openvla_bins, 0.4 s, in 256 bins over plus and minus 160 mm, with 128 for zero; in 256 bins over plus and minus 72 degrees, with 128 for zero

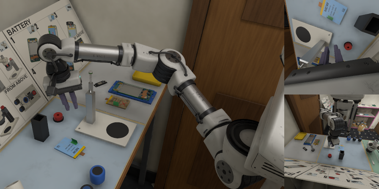R -239 37 936, 11 76 64, -97 21 -8, 17. Base. Camera 1577, 10 -79 -61

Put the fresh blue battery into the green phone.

140 182 98 135 71 84 39 128 128 128
